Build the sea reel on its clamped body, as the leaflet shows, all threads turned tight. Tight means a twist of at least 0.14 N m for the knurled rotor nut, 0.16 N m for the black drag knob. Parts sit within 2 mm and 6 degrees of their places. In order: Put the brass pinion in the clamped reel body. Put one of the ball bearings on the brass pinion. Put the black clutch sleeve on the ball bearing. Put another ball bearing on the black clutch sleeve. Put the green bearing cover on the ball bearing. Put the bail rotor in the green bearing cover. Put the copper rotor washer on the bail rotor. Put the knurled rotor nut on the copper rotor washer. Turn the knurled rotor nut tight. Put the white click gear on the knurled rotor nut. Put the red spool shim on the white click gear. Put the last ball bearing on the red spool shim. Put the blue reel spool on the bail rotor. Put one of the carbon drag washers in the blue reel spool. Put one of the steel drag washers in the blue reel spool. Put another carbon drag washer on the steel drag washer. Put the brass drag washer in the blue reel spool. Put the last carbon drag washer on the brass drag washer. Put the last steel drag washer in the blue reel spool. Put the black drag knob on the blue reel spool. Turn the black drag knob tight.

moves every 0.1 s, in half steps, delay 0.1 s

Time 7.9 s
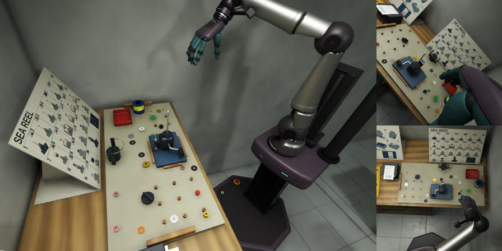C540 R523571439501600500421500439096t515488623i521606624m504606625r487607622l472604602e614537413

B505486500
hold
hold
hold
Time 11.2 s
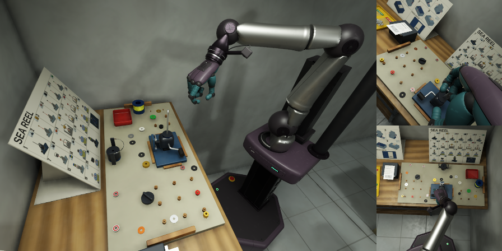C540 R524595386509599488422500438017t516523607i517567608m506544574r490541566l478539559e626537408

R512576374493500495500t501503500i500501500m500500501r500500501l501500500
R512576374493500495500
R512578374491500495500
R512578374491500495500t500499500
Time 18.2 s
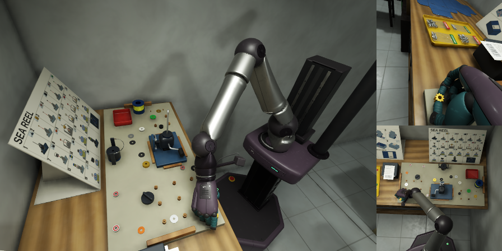C540 R539653322530595494481500402003t518533606i519558608m506544571r490540563l479540556e561556417

Rm500500497l501501498
Rm500500497r500500497l500501498
hold
Rm500500497r500500497l500500498
hold
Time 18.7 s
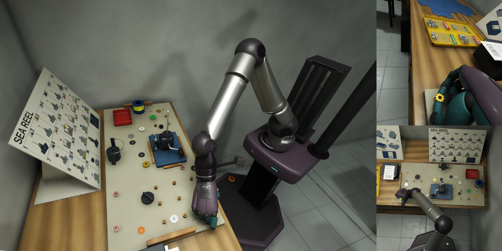C540 R539653322530595494481500402003t518533606i518558608m506544567r490540559l479541554e561556418

R499496502m500500497r500501498l500501498
R497480507
R492460516500504500500
R480434540500512500500m500501498r499501499l500500499
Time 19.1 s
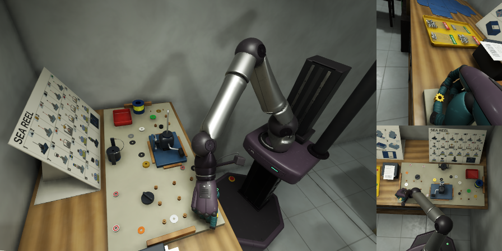C540 R538651323530595494480500402003t518533606i518558608m506544564r490541557l478542552e562555418

R465416564500520500500
R454406585500526500500
R446404599500530500500r500501499
R442406606500534500500
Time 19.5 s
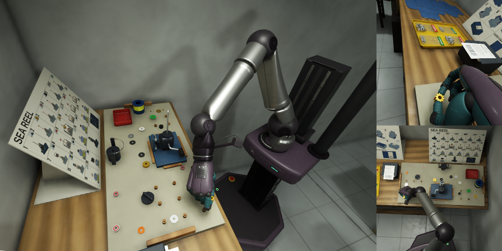C540 R532638334529595490468500405004t518533606i518558608m506545562r490542557l478541551e574548424

R441410608500534500500
R438412611500536500500
R438414611500536500500
R437416613500536500500
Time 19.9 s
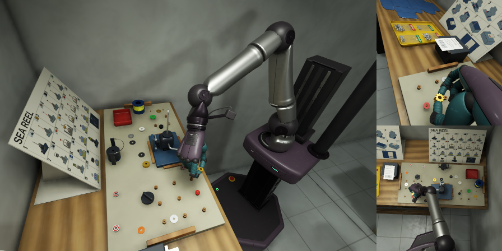C540 R522624350526595485451500413004t518533606i518558608m506545562r490543556l478541551e588543427

R439418614500536500500
R438418615500536500500
R438420615501536498500
R435422617501538498500
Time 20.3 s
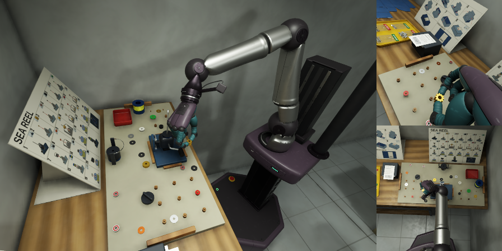C540 R512611367523595480435500424004t518533606i518558608m506545562r490543556l478541551e596540427

R435424618500538500500
R434430620500538500500e505502515
R435440618500538500500
R445464603500532500500
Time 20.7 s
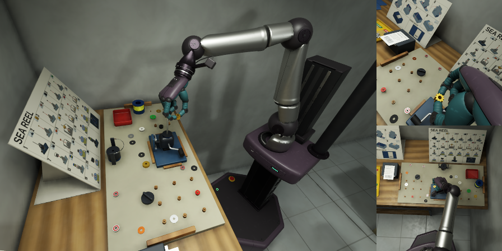C540 R502602383519595476423500437004t518533606i518558608m506545562r490543556l478541551e598540427

R456488581500526500500
R473502552500516500500
hold
R496502511
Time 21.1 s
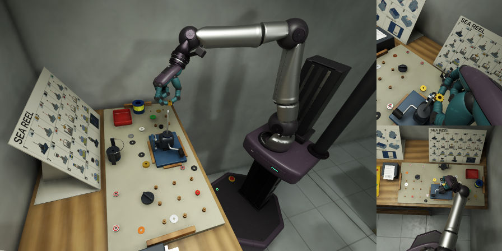C540 R495599395516595473415500448004t518533606i518558608m506545562r490543556l478541551e596541430

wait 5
R503498499
hold
hold
R502500488497500501500
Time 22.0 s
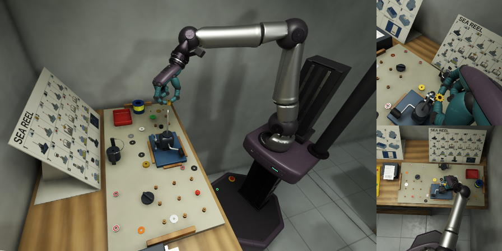C540 R495599395516595473414500448004t518533606i518558608m506545562r490543556l478541551e596541430

R502500477495500502500
R503504471492500503500
R502510473
R503512482
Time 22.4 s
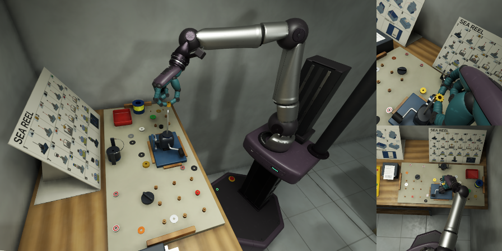C540 R495600392515594471414498448004t518533606i518558608m506545562r490543556l478541551e596541430

R502510490
R501510496t499504498
R502510501
R502508501
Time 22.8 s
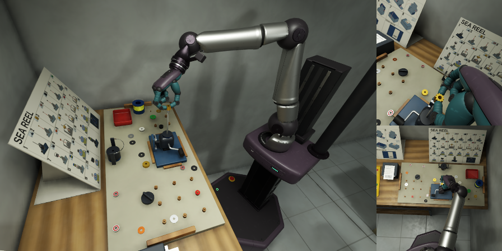C540 R495602390515594470414497448004t517533606i518559608m506545562r490543556l478541551e596541430

hold
hold
hold
R502514501
R500532500
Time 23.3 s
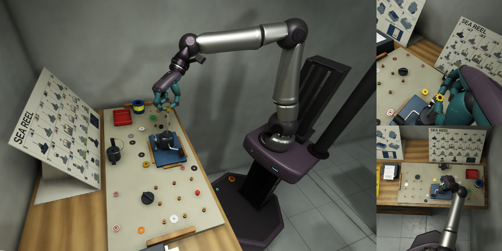C540 R495602390515594470414497448004t517533606i518559608m506545562r490543556l478541551e596541430

R500554500
R500570500
R502578501
R502584501
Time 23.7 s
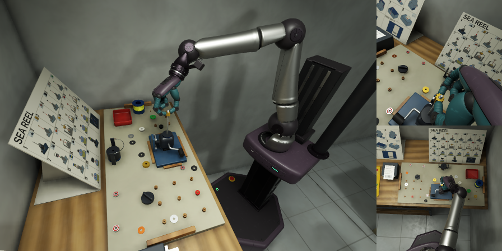C540 R495611390515594470414497448004t517533606i518559608m506545562r490543556l478541551e594542432

R502584501
R502582501
R502572501
R503560499t500502499i501496498
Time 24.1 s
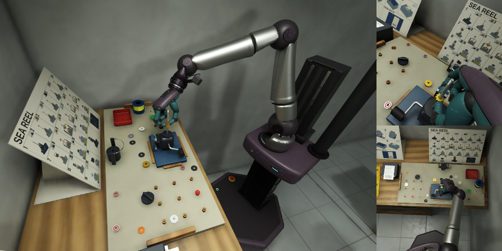C540 R495624390515594470414497448004t517533606i518559608m506545562r490543556l478541551e589544436

R503538499t500501499i500498499
Rt500499500i500501500
R502506501t500496501i500503500
Rt500494501i500505500
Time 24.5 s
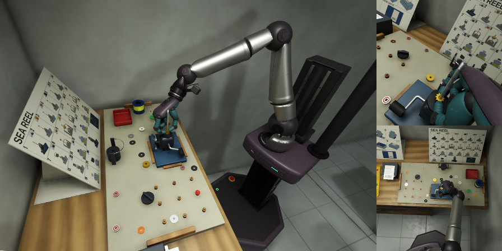C540 R495630390515594470414497448004t517533606i518559608m506545562r490543556l478541551e588545437

R502500501t500493500i499508499m500499505r500500503l500500503
Rt500497499i499506499m500499506r500499504l500499503
Rm500501507r500498507l501498506
Rm500500506l500499503
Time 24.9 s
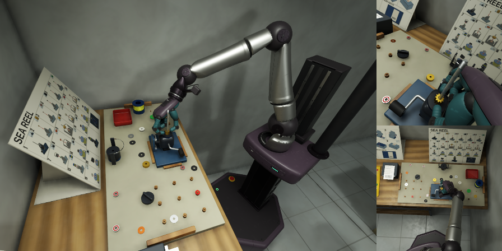C540 R495630390515594470414497448014t517526606i517567608m506544567r490542559l478541554e588545437

Rm500500505r500501503l500500503
Rm500499504r500500502l500500502
Rr500500502
Rr500499502
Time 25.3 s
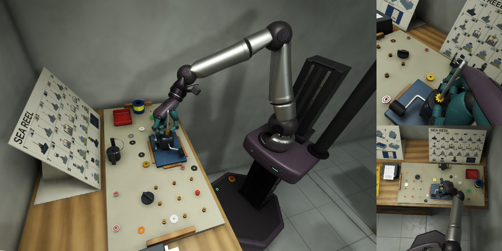C540 R495630390515594470414497448014t517527606i517568607m506543574r490541565l478540558e588545437

Rl501500501
hold
R502494501r500500501
R502468501l500499501
R502436501
R503398499
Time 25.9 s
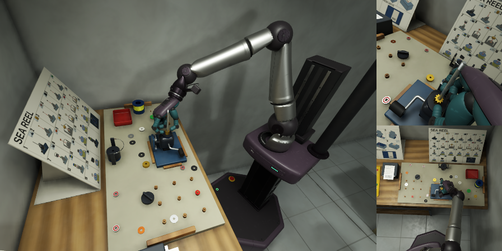C540 R495627390515594470414497448014t517527606i517568607m506543574r490541566l479539560e589544436

R503372499
R503354499e540482468
R498354495500502500500e532486474
R480384469500508500500
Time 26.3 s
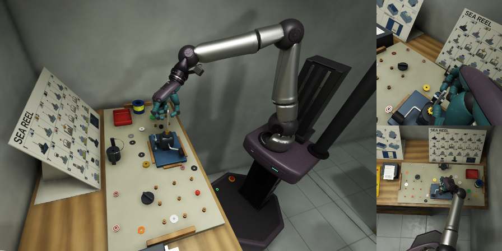C540 R495606390514594470414496449014t517527606i517568607m506543574r490541566l479539560e595541431

R459428441502516501500
R442484413503522499500
R433530403504526500500
R430564398504526500500
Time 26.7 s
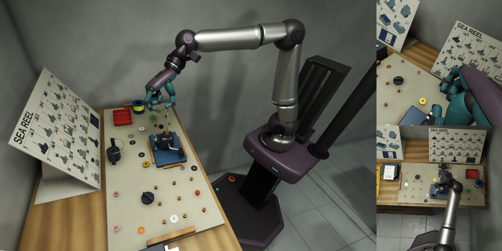C540 R487599380512595470410498457014t517527606i517568607m506543574r490541566l479539560e590542428

R430582400504526501500
R431592400504526501500
R433598401504526501500
R434602404506524502500
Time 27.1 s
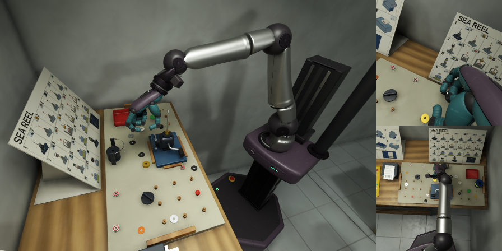C540 R476613364509595471405499470014t517527606i517568607m506543574r490541566l479539560e578546422

R436604404506524502500
R437608407506524502500
R439610410504524501500
R441614415504522501500
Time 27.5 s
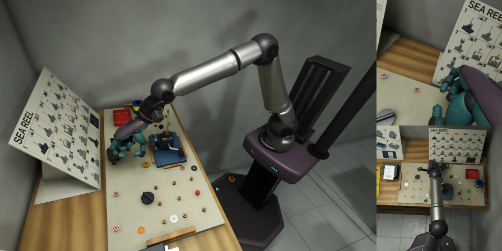C540 R466629350505596472402500482014t517527606i517568607m506543574r490541566l479539560e566552409

R447614421504520501500
R458608437504516501500
R471592454504512501500
R484564475502508501500
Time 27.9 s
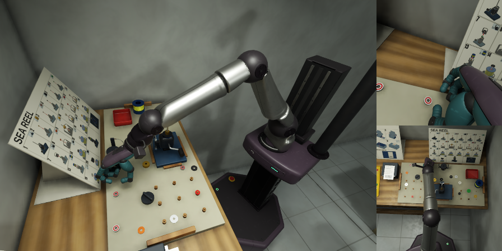C540 R458645339503596474400500491014t517527606i517568607m506543574r490541566l479539560e557561395

hold
hold
hold
hold
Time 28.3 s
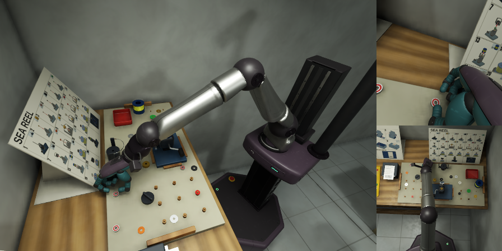C540 R457650338502597474400500493014t517527606i517568607m506543574r490541566l479539560e555564393

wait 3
R501498503
hold
hold
R504506501
R508514501
R508518501
